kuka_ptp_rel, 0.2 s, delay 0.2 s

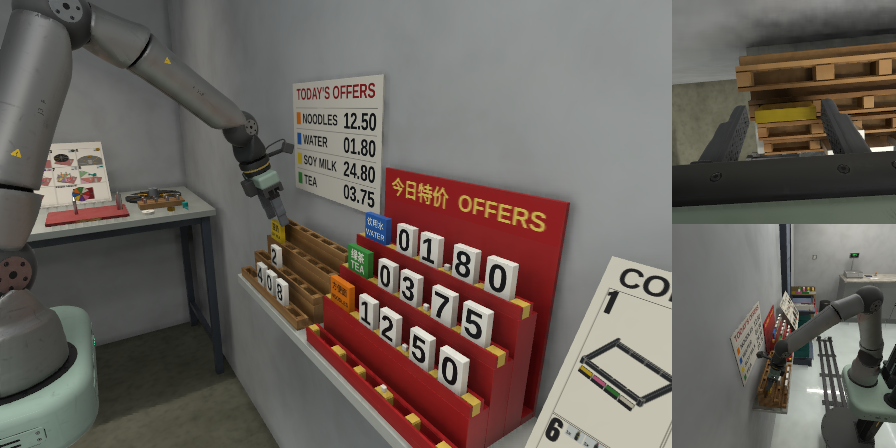R joints -41 20 -22 107 1 36 21, 551 190 150, 34 0 -94, 1 -100 0, 66. Torso joints 504. Base. Camera 184 -683 408, 50 82 -28, 85 -52 0

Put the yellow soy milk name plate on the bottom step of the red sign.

PTP_REL {A1 0.10, A2 0.31, A3 0.10, A4 0.08, A5 0.11, A6 -0.37, A7 -0.04}
